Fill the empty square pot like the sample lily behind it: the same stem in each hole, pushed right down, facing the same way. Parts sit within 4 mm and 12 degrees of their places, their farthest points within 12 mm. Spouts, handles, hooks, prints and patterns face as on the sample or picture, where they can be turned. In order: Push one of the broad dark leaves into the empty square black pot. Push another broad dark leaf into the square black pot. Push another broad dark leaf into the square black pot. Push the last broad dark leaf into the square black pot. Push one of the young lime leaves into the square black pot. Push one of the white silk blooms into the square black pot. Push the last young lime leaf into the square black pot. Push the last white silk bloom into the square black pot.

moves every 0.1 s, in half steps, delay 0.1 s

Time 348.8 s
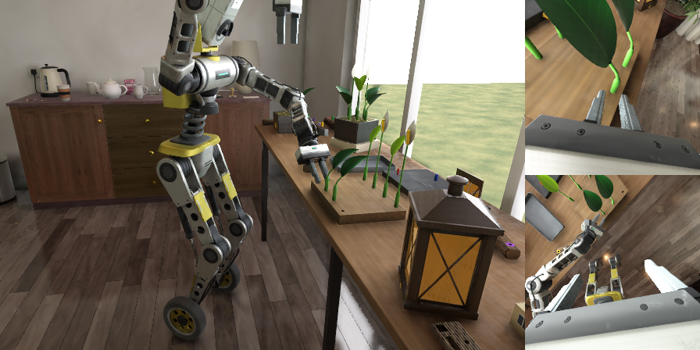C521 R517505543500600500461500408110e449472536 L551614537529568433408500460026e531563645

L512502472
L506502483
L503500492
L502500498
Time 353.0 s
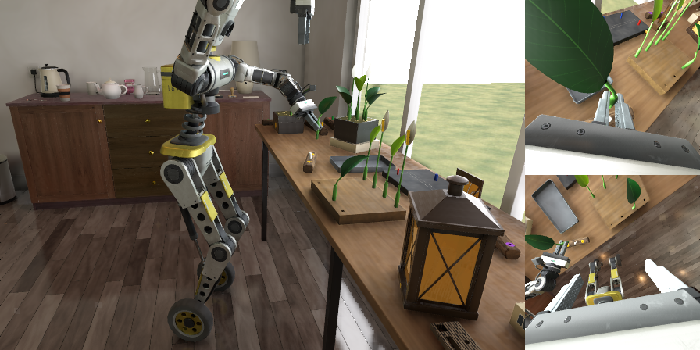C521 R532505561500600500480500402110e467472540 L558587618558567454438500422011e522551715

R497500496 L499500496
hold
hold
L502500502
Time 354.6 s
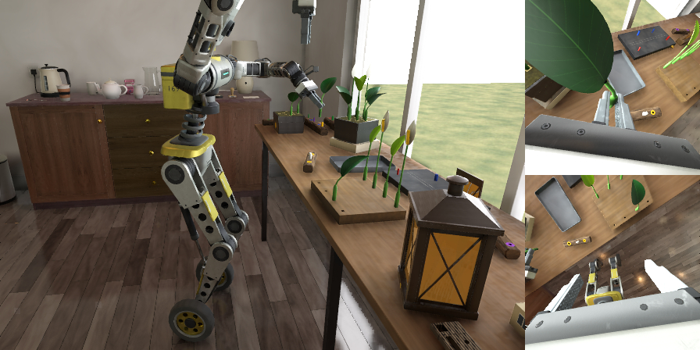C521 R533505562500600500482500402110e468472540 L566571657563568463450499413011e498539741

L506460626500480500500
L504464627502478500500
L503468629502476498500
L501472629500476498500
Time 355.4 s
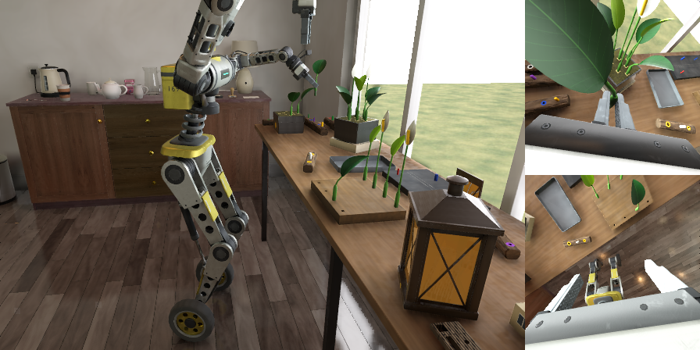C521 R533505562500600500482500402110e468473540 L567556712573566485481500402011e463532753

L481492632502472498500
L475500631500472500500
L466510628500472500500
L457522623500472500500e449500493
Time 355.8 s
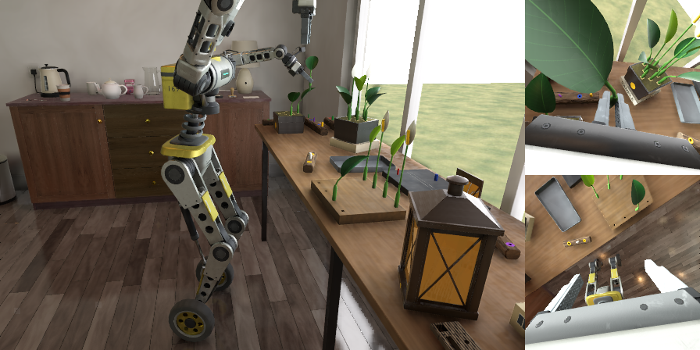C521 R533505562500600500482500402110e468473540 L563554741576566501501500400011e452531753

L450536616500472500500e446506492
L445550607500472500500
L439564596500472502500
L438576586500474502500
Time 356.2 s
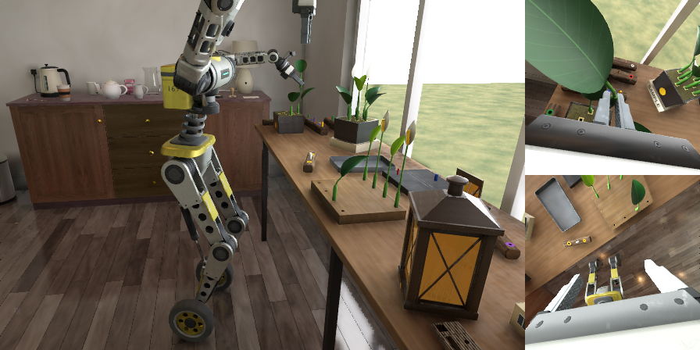C521 R533505562500600500482500402110e468472540 L553562766574565516522500402011e440531751

L442586577500478502500
L449590566500482502500e481510495
L464580544498486500500
L479564523498492500500
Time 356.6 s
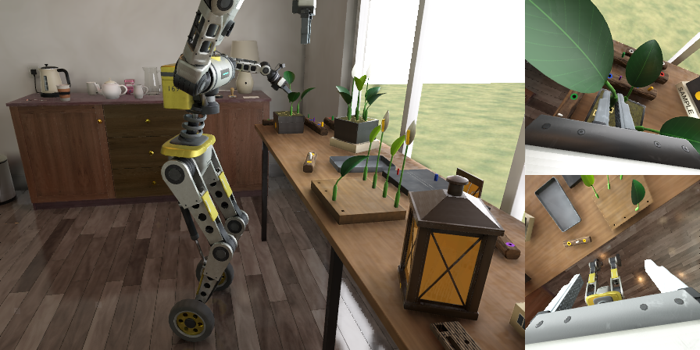C521 R533505562500600500482500402110e468472540 L540580783569566528538500407011e433532749

L491542509
L498524502
L500510500
hold
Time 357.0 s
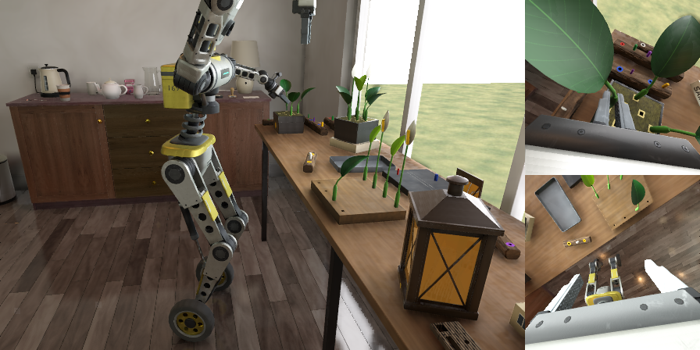C521 R533505562500600500482500402110e468472540 L538590786568567530541499409011e434533750

hold
hold
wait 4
L500504500502500502500
L500506500
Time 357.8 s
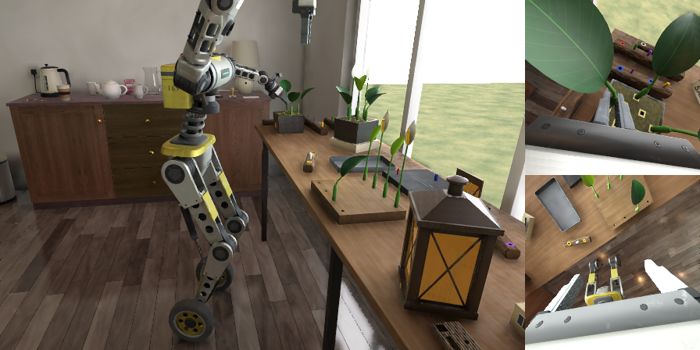C521 R533505562500600500482500402110e468472540 L538590786568567530541500409011e434533750

L500510500
L500510502
L500512500
L500512500
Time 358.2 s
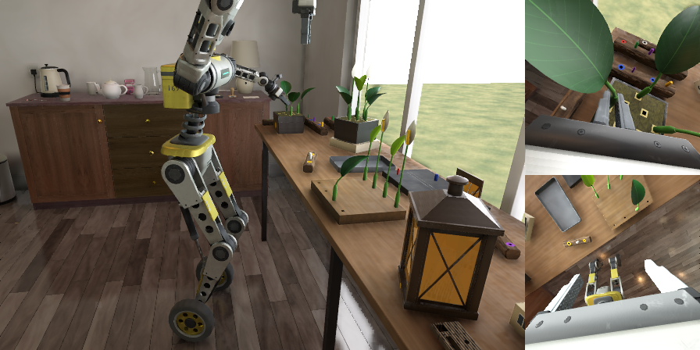C521 R533505562500600500482500402110e468472540 L538592786568567531541501409011e435533750

L500514500
L500514500
L500514500
L500516500
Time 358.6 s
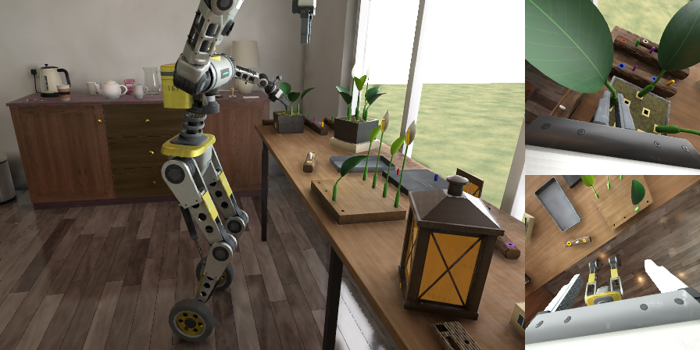C521 R533505562500600500482500402110e468472540 L538594786568567531541501409011e435534750

L500516500
L500516502
L500516502498498502500
L500516500
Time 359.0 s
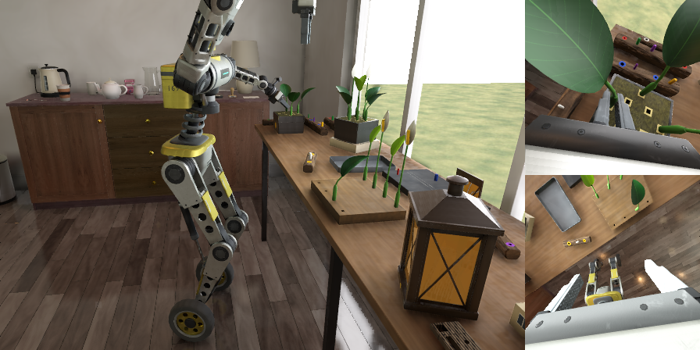C521 R533505562500600500482500402110e468472540 L538596786568567531541501409011e436534750

L500516500499500504500
L500514500
hold
hold
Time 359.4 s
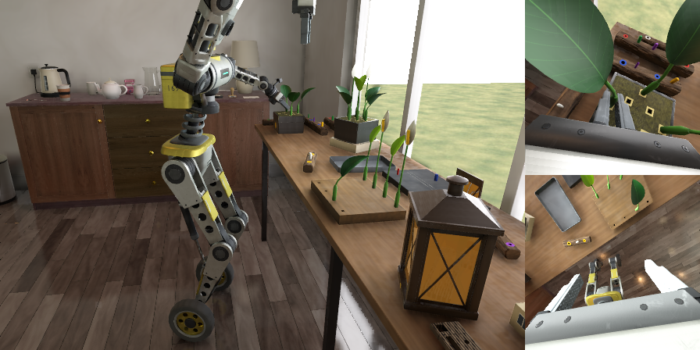C521 R533505562500600500482500402110e468472540 L538597786567567531541501409011e437534751

L500508500500500500500
L500502500500500500515
L500500500
L500500502500500500500
hold
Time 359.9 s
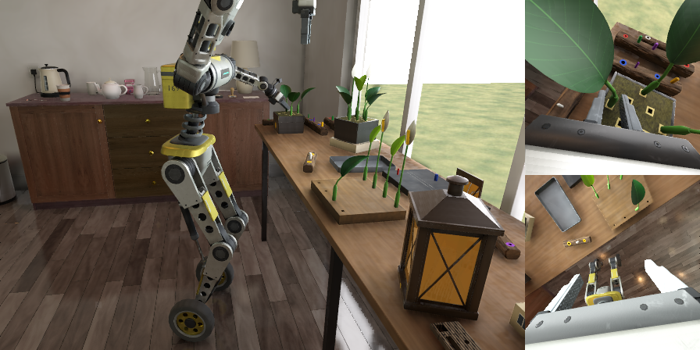C521 R533505562500600500482500402110e468472540 L538598786567567531541501409026e436534750

hold
hold
L487498494
L473496484498498502500
L458494474497498507500e460500488
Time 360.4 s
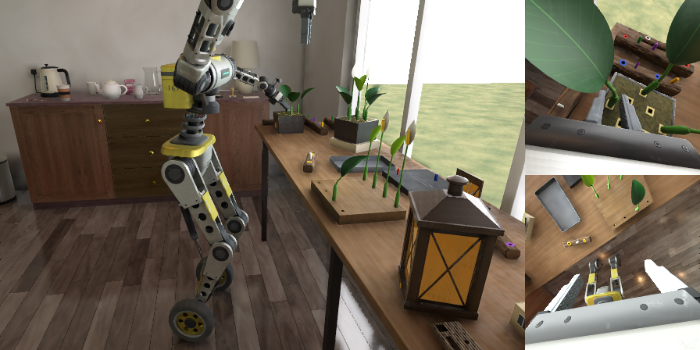C521 R533505562500600500482500402110e468472540 L537597786567567531541501409026e435534750

L452490459495498509500
L460484431494500513500
L474480405492502515500
L493484386490504516500
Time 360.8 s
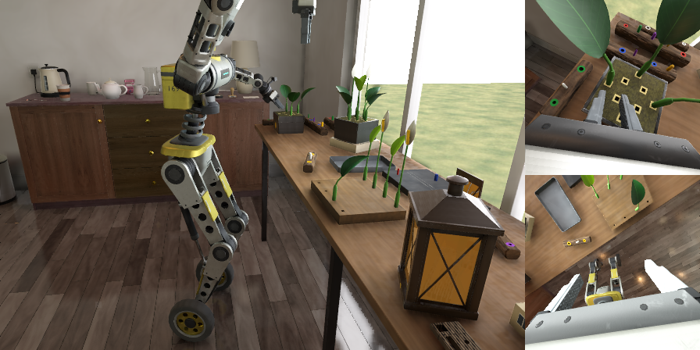C521 R533505562500600500482500402110e468472540 L528595777562572530542501409026e426533747

L510494375490506514500e511504506
L524512373490506512500
L537526379493504509500
L555542395495502507500
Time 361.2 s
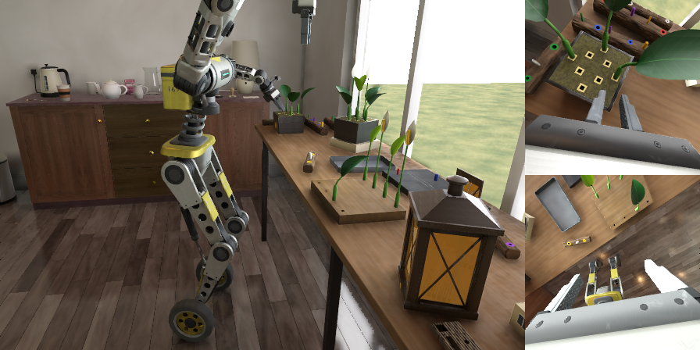C521 R533505562500600500482500402110e468473541 L529594751556580523539499408026e428533748

L574550408497498505500
L583538417500494502500
L581520419504492497500
L563504430505492495500
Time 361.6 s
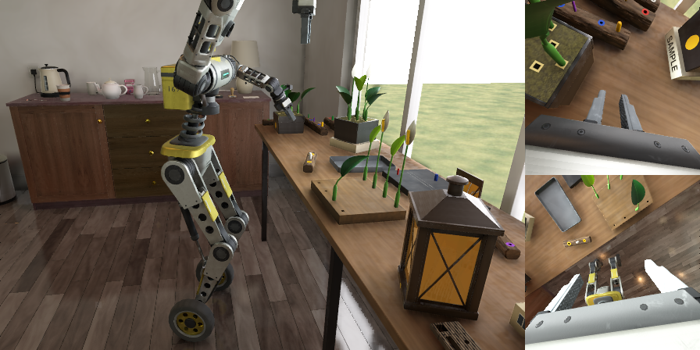C521 R533505562500600500482500402110e468473541 L543603730552582522540499409026e455536754

L542494443505492495500
L525492464
L513496480502498498500
L505498493
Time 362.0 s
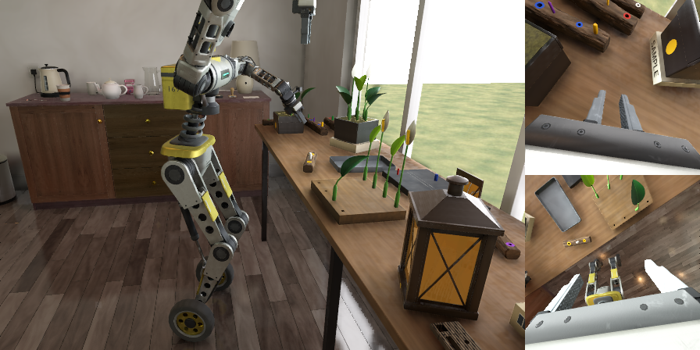C521 R533505562500600500482500402110e468473541 L553602718553580528545501411026e475536751

hold
hold
B500500498
L500500500 B500500491
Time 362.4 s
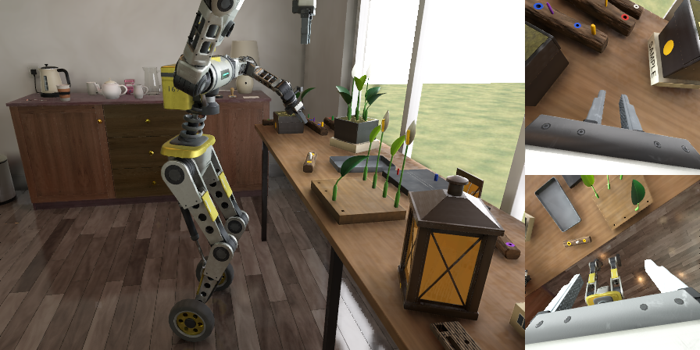C521 R533505562500600500482500402110e468473541 L554602717554579528545501411026e477537751

B500500481
R500500498 B500500470
L502500498 B500500460
B500500452
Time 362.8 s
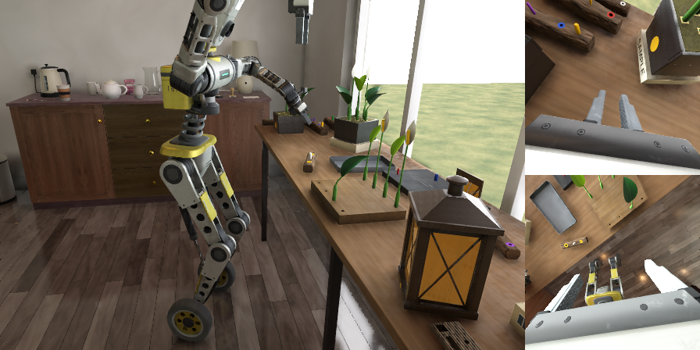C521 R528505556500600500475500403110e463473539 L560602709556579524539501408026e483537749

R498500498 B500500444
B500500437
L500500498 B500500431
B500500426
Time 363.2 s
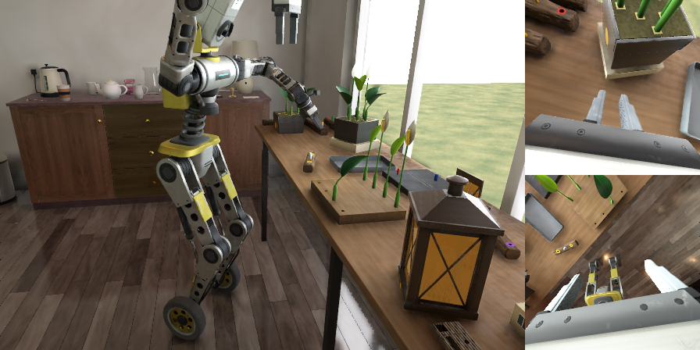C521 R514505540500600500459500409110e448473535 L572602686559579514523501403026e503537739

B500500422
B500500420
B500500419
B500500420
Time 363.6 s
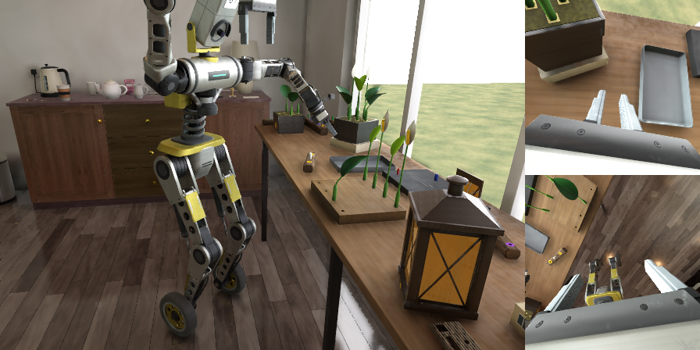C521 R492505524500600500438500421110e427473535 L582602652561579500499501400026e527537721

B500500421
B500500424
B500500429
R500500500 B500500435
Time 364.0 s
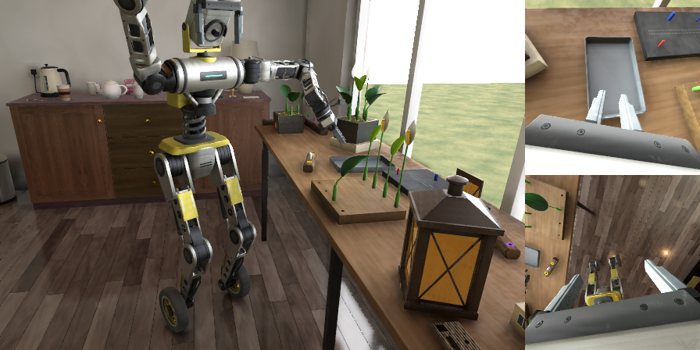C521 R467505514500600500422500438110e406473539 L584602617559579486476501403026e547537697

B500500441
B500500448
B500500457
R502500500 B500500467
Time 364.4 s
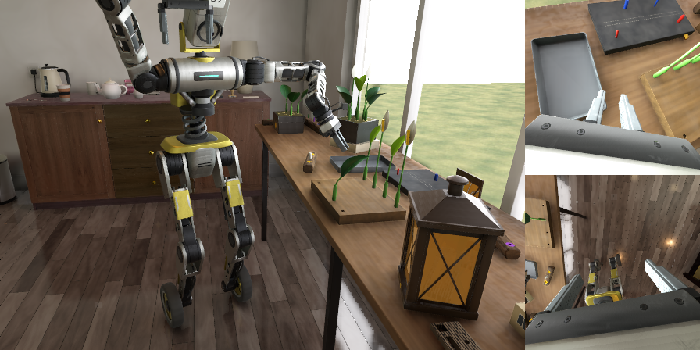C521 R447505510500600500412500452110e391473546 L580602592556579476460501408026e557537675

L500500502 B500500476
B500500486
R502500502 L503500504
hold
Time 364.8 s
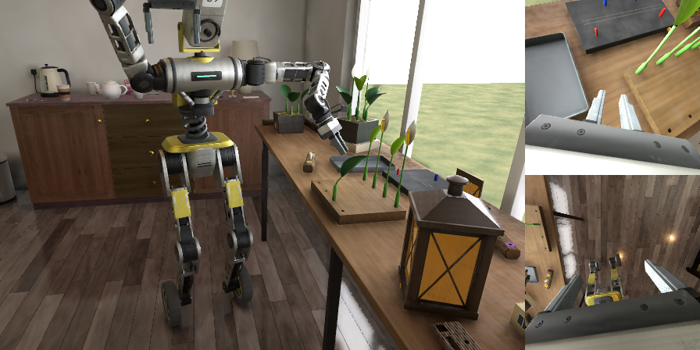C521 R440505510500600500410500457110e385473550 L578602583554579473454501411026e561537666

hold
hold
hold
L494500489500500502500
L486502474503498504500
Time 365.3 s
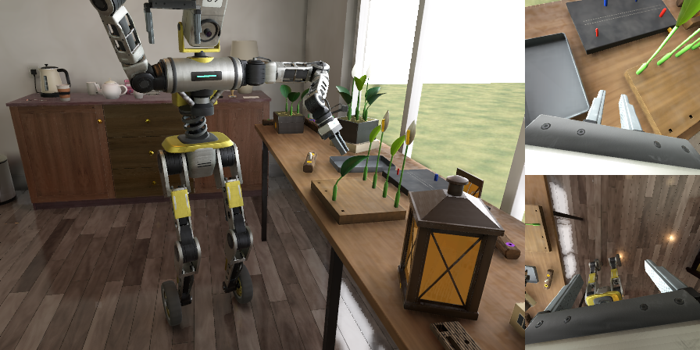C521 R440505510500600500410500457110e385473550 L578602584554579473454501411026e560537667

L474504447505496507500
L463508425506496511500
L454510408506496515500
L447510401506496515500
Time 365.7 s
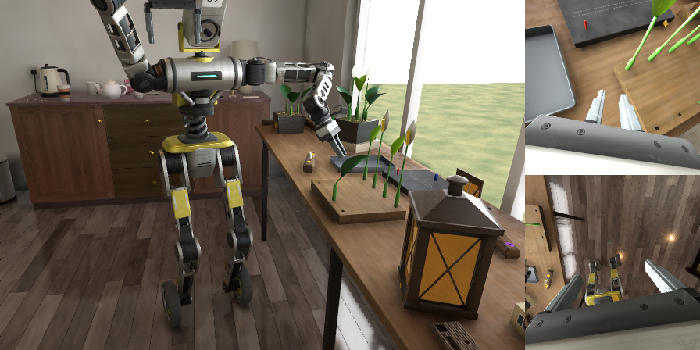C521 R440505510500600500410500457110e385473550 L573603574551583476456501410026e564537653

L447512397506496515500e500500373
L448514394507496517500
L452512392507496517500
L452512392507498517500
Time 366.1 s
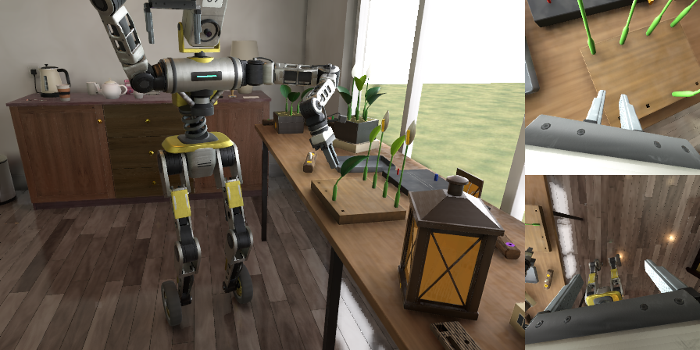C521 R440505510500600500410500457110e385473550 L562606552541589482459501409026e564538626

L456512395505498518500
L462512403505496518500
L472510421504496514500
L484508444503498508500e466504446
